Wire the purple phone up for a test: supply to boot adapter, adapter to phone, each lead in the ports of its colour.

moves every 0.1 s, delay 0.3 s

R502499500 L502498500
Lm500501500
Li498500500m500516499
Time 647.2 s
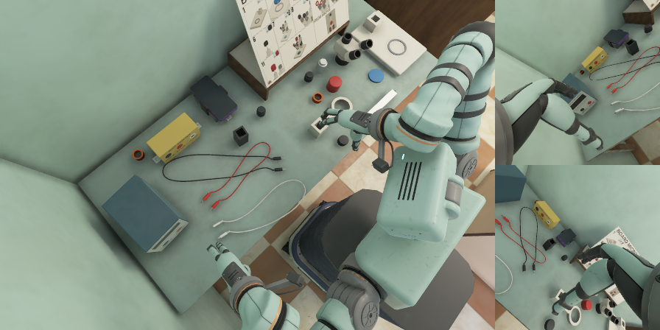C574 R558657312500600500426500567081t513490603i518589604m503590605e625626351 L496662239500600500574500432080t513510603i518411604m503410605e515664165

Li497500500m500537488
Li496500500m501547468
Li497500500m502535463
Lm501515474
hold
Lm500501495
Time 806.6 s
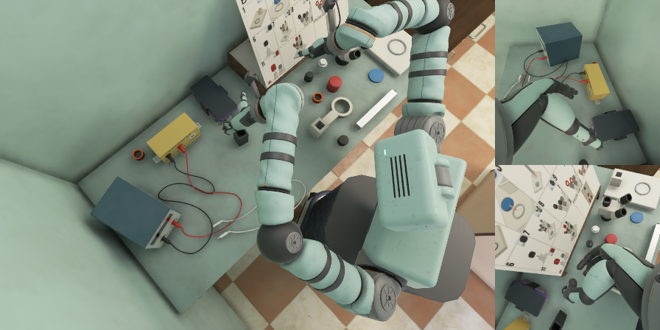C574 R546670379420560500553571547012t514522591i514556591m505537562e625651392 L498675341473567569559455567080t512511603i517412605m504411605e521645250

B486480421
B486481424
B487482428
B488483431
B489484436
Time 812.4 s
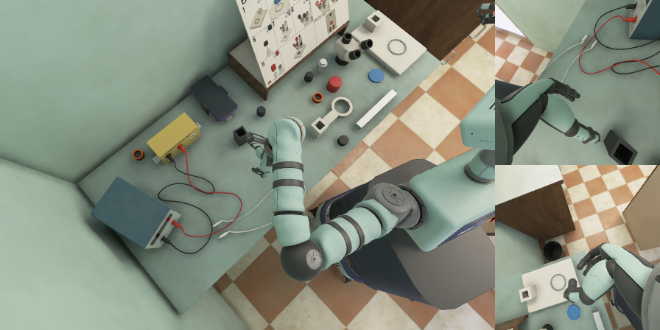C574 R672670413439560551571570502012t514522591i514556591m505537562e747651370 L508706310457579543484446583066t513500605i517424606m504420605e534659239

L484509452481487502500t500489500i500511500m500512500
L485511453480488502500t500491500i500512500m500506500e500496504
L485514453480489502500t500497500i500506500m500506500e497499506
L486518456482490503500t500497500i500504500
L487520462484491503500t500497499i500504499m500503499
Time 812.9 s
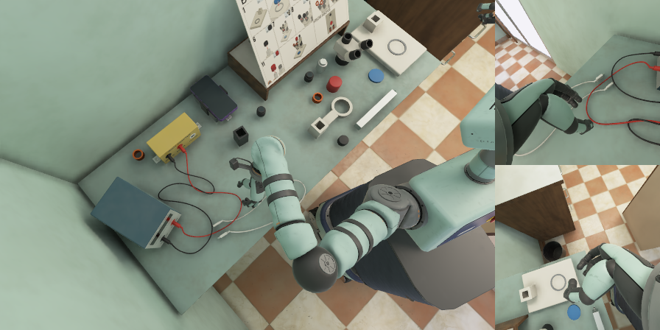C574 R672670413439560552571570502012t514522591i514556591m505537562e747651370 L500711283450586506464473589033t512483605i517436606m504438606e539653236

L492520474489494502500t500498500i500502500m500501500
L496517486494497501500
L499509494
hold
hold
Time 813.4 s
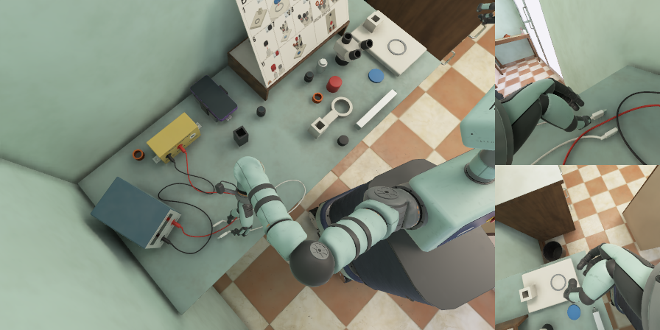C574 R672670413439560551571570502012t514522591i514556591m505537562e747651370 L493722261449581472450499586019t513477604i517445605m504444605e537654239

hold
L497502497
L492505494
L490510492
L491513492
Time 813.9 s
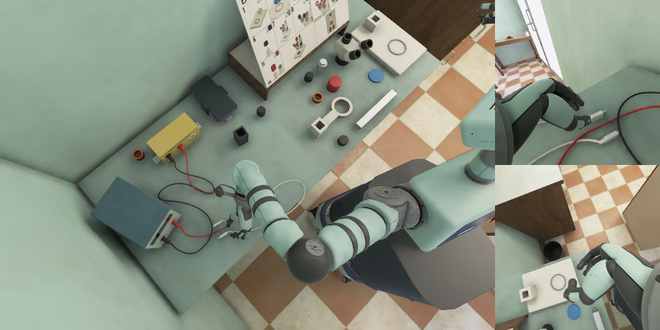C574 R672670413439560552571570502012t514522591i514556591m505537562e747651370 L492724259449581470449500586020t513477605i517445606m504444606e536655240

L495512495
L498508497501500500500
L500503500
L500500501
Lm499500500
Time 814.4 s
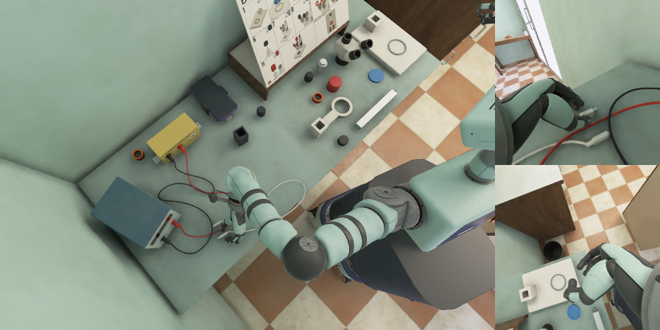C574 R672670413439560551571570502012t514522591i514556591m505537562e747651370 L488730256449581469449500586020t513477605i517445606m504444606e534657241

hold
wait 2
Lt500494500i500507500m499505500
Lm500505500
Lt500494500i500508499
L500501500t500495500i500507499m500505500
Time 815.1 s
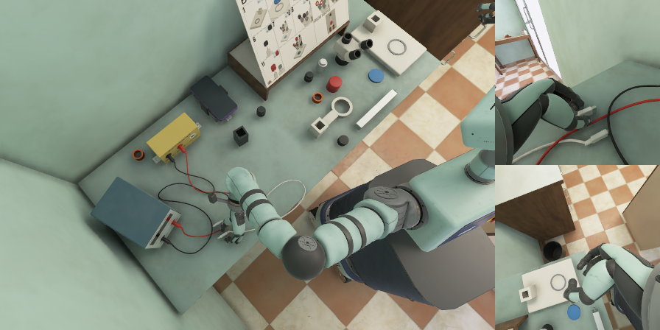C574 R672670413439560551571570502012t514522591i514556591m505537562e747651370 L487731256449581470449500586020t513477605i517445606m504444605e534657241

Lt500495500i500506500
Lt500499500i500501500m500504501
Lt500500499i500500499m500505500
Li500500498
Lm499505500
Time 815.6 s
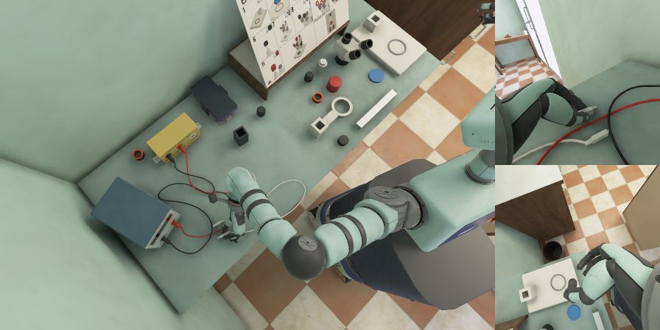C574 R673670413439560552571570502012t514522591i514556591m505537562e747651370 L487731256449581470449500586006t513470605i518453607m504450605e534657241

Lm499505500
Lt501494499i500505499m500501500
Lt501484495i499513496m500502498
Lt502476490i499518493m500505497
Lt503473488i499519491m500508496
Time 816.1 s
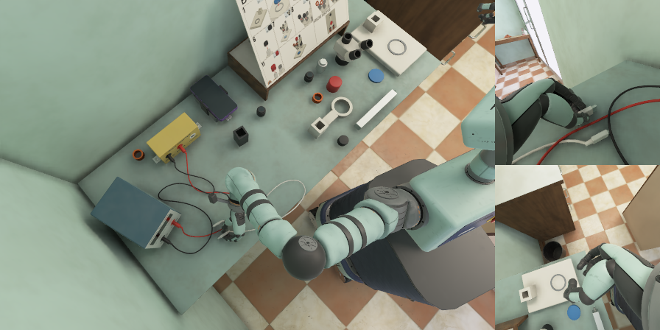C574 R673670413439560552571570502012t514522591i514556591m505537562e747651370 L487731256449581470449500586006t513472605i518453605m503454605e534657241

Lt504474488
Li500519491
hold
hold
hold
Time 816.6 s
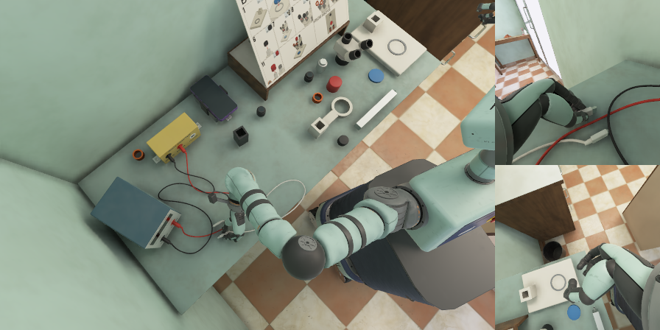C574 R672670413439560552571570502012t514522591i514556591m505537562e747651370 L487731256449581470449500586002t512469604i516455605m503454604e534657241

hold
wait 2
L500490502501501500500t506465479i498525485m501511494
L499480507504503499500t506463477i498527484m501512494
L497470516513507497500t506465479i498525485e511492487
L494465526521512496500t504472485i498521489m501509495e513493482
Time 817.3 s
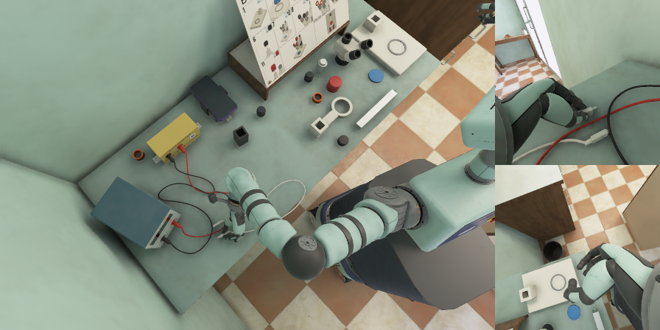C574 R672670413439560552571570502012t514522591i514556591m505537562e747651370 L487731256449581470449500586002t512470604i518455606m503454604e534657241

L492469533525515496500t505471485i498522488m501510495e510498485
L490476538526516496500t506467481i498524486m501511494e505503489
L489482541527516495500t506464478i497526484m500513493e500508492
R500499500 L489485541527517495500t507463476i497527483e497511495
L489488540527517495500
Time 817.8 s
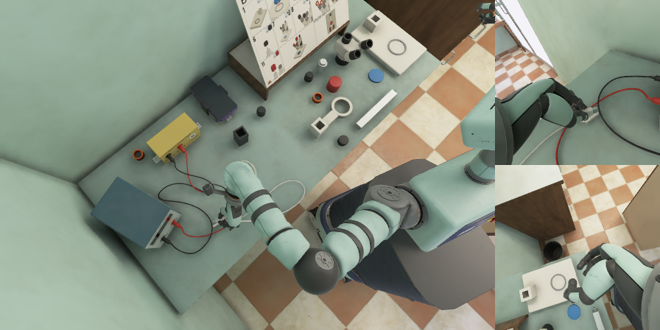C574 R672669413439560552571570502012t514522591i514556591m505537562e747651370 L484717268451587502463477590002t512469604i518456606m504454605e540654234

L489490540527516495500m498514492
L489492541528516496500
L489495541528516496500
L488498542528517495500
L486502542527517495500
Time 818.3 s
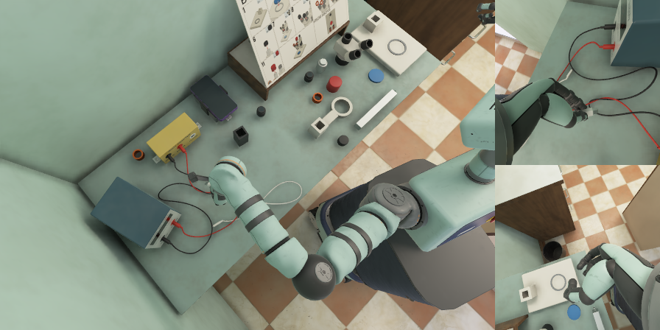C574 R672670413439560552571570502012t514522591i514556591m505537562e747651370 L478710293469576557485437576001t511469604i518456605m505453605e538659232

L484509543527516495500
L484517542527516495500
L483528532526515495500
L483536520523513496500
L487532509517508499500
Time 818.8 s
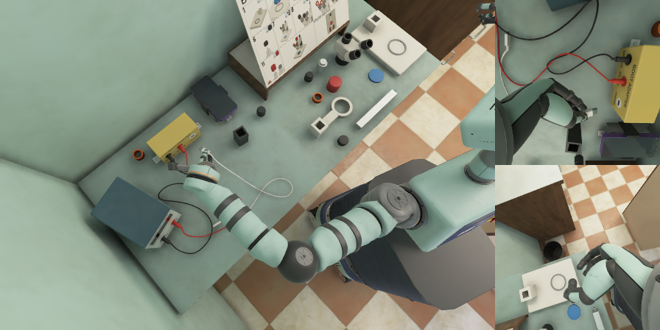C574 R672670413439560552571570502012t514522591i514556591m505537562e747651370 L471709317499537593496407537001t511469604i518456605m502453605e531665241

L493523501509504500500
L498511498504501500500
Lt508468483i498523487m502513493
L502499499t507473487i498520490m502511494
hold
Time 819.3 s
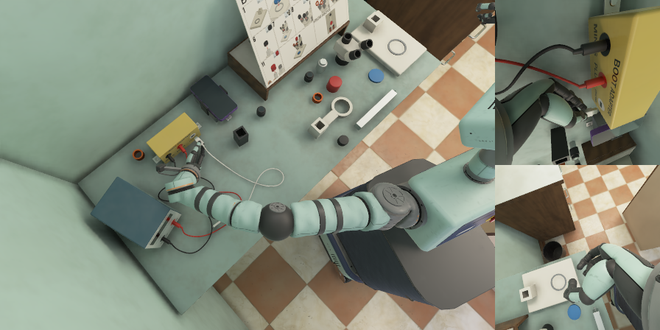C574 R672670413439560551571570502012t514522591i514556591m505537562e747651370 L464724328520502598495400503001t511469604i518456605m502453605e522675261

Lt506472486i498521489
hold
L501498500
L500497501498500501500
L500497502
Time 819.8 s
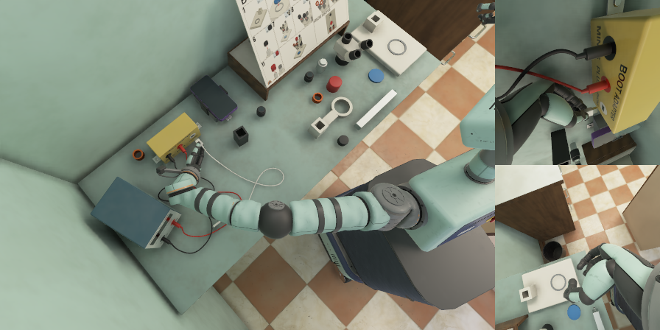C574 R672670413439560552571570502012t514522591i514556591m505537562e747651370 L463725327520501598495400502002t512469604i518455606m504454605e522676262

L499497502498500501500
L499497502498500501500
L499496502498499501500
L500497502
L500497501499500501500
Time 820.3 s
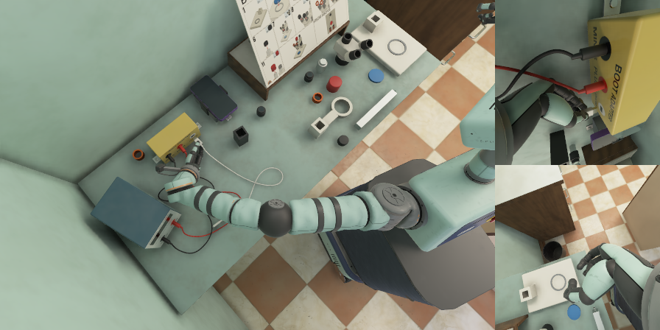C574 R672670413439560552571570502012t514522591i514556591m505537562e747651370 L463725328520504598496400505002t513469604i518456606m504454605e521676263

L500497501
L500498502
hold
L500498501t506470484i498522487
L499498502t507467481i497524485m500512493
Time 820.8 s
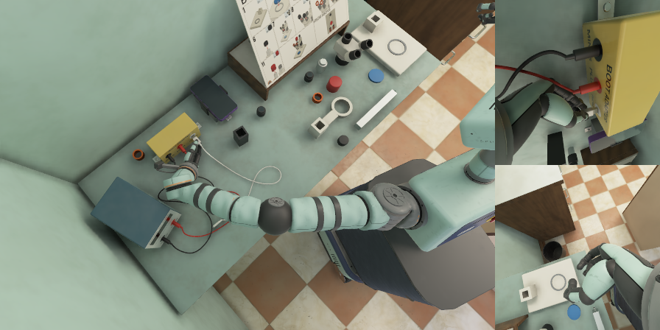C574 R672670413439560552571570502012t514522591i514556591m505537562e747651370 L462725329519507598497400507002t512469604i518456606m504454605e521676264

Lt508464478i498526484m500513492
Lt508462476i498527483m502514492
hold
L501498500m499513493
hold
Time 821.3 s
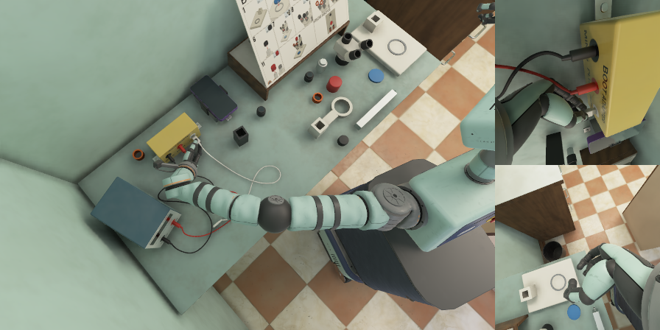C574 R672670413439560552571570502012t514522591i514556591m505537562e747651370 L461725330519507598497400507002t512469604i518456605m502454604e521676266

hold
hold
hold
hold
L501498501
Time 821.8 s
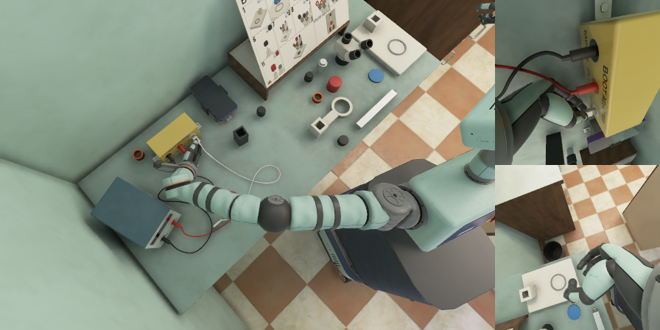C574 R672670413439560552571570502012t514522591i514556591m505537562e747651370 L461725330519507598497400507001t511469604i517456605m502454604e521676266

L500498503
L499497503
L499497504t510463476m502514491
L499497504
L498497505
Lm501513493
L498498506501500500500
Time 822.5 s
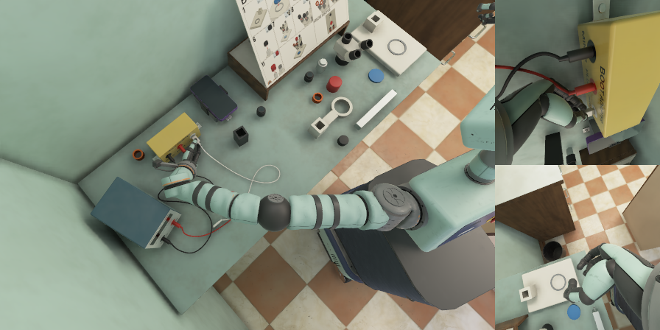C574 R672670413439560552571570502012t514522591i514556591m505537562e747651370 L460724330519507598497400508001t511469604i517456605m503454604e521677267

L498498506
L498498506t507462477m502512494
hold
hold
hold
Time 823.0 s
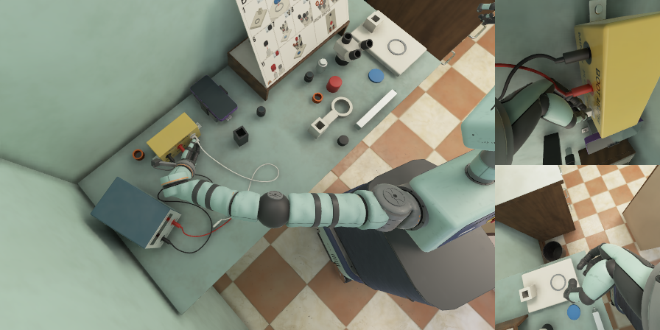C574 R672670413439560552571570502012t514522591i514556591m505537562e747651370 L459724331519507598497400507001t511469604i517456605m502454604e520679269

hold
L501496504t507470485i499521489m503510495
L501496503t502489497i500507497m501503499
L502496503t500501500i500499500m500499500
L502495502t500501500
Lt500502500i500499500m500499500
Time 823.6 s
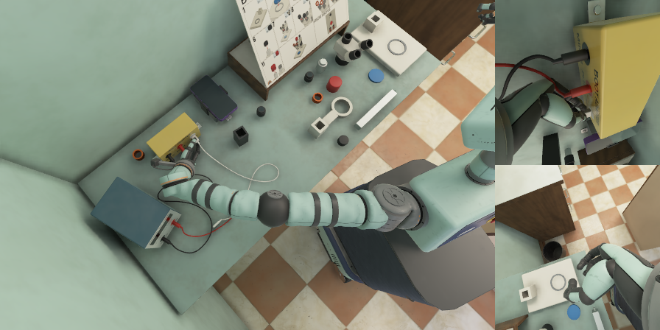C574 R672670413439560552571570502012t514522591i514556591m505537562e747651370 L459724331519507598497400507001t509469604i517456605m501454604e520679269

Lt501502499i500499499m500498499
Lt501505499i500494499m500495499
Lt503505500i500492499m501493500
Lt503503501m502495501
Li500497500m502499501
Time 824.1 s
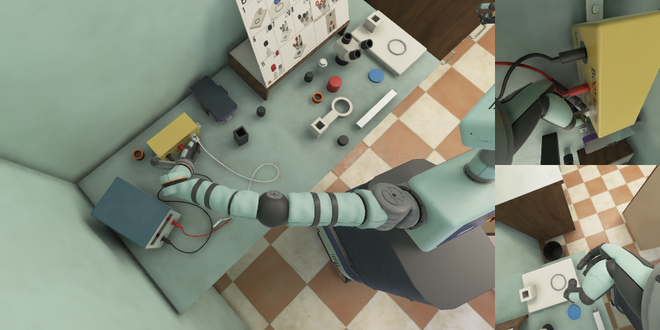C574 R672670413439560552571570502012t514522591i514556591m505537562e747651370 L459724332519506598497400507007t508472604i517452606m500451605e521678269

L502497499t502500501
L499496493m501501500
L496494488i500501500m501500500
L495490487
L496487490
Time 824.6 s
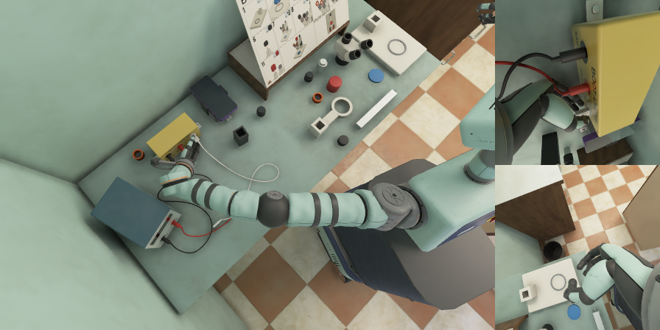C574 R672670413439560552571570502012t514522591i514556591m505537562e747651370 L459723331519506598497400507018t512476604i517445605m502446605e521678269

L499490495
hold
Li500500501
hold
L503497497499500500500t500501500i501499500m500498500
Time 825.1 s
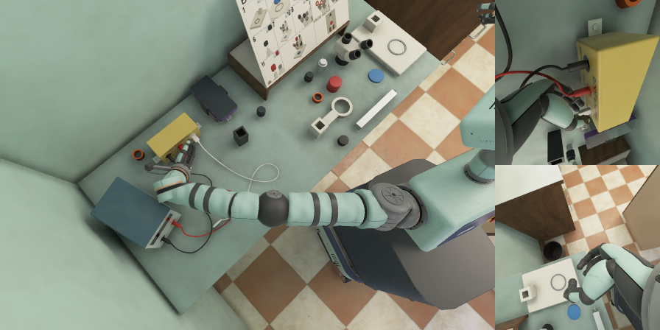C574 R672670413439560552571570502012t514522591i514556591m505537562e747651370 L457720327519506598497400507017t512476605i517446605m503446605e520679269

L508494492495498500500
L515489484490495499500m500499500
L525484475483492498500i500499500
L532481469477490498500
L533480467474489498500i499500500
L531481466472488498500
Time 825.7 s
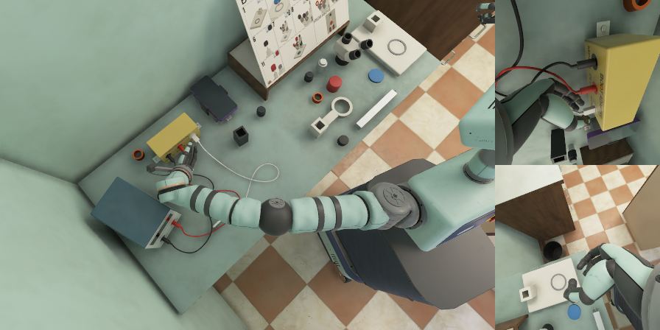C574 R672670413439560551571570502012t514522591i514556591m505537562e747651370 L459718323515513598496401514020t512477605i518445605m503444605e522672261

L528482466471487498500
L526483465472487498500
L525486464472487497500
L523489463471487496500
L517493462471487496500e501492504
